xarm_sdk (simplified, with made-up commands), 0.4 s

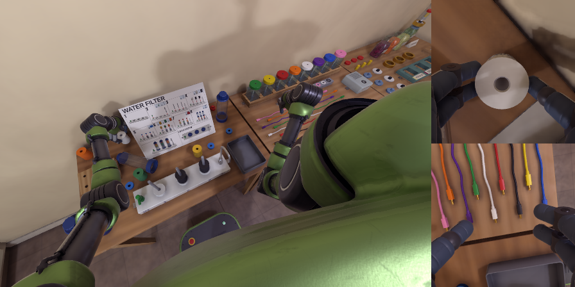R 401 -582 193, -5 -24 -97, -100 9 3, 61, tips 0 -39 145, 12 38 146, -12 38 146. L 766 209 69, 19 15 -97, 65 -76 1, 42, tips 0 30 145, 12 -29 147, -12 -29 147. Base. Camera 95 -32 830, 45 -23 -87, -45 -89 0
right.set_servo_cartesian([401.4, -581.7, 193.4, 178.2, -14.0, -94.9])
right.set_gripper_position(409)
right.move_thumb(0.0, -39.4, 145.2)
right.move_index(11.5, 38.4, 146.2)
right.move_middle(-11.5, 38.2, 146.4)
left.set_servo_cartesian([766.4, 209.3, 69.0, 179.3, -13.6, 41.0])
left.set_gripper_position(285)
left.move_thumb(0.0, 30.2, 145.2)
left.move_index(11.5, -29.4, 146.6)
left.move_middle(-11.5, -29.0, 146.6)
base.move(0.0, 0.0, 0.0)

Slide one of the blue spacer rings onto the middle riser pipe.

right.set_servo_cartesian([401.0, -581.6, 193.6, 178.3, -14.0, -94.9])
right.set_gripper_position(411)
right.move_thumb(0.0, -39.7, 145.2)
right.move_index(11.5, 38.8, 146.3)
right.move_middle(-11.5, 38.6, 146.4)
left.set_servo_cartesian([679.5, 217.6, 131.3, 176.4, -11.0, 41.6])
left.set_gripper_position(184)
left.move_thumb(0.0, 14.5, 141.1)
left.move_index(11.5, -16.9, 143.9)
left.move_middle(-11.5, -16.8, 144.1)
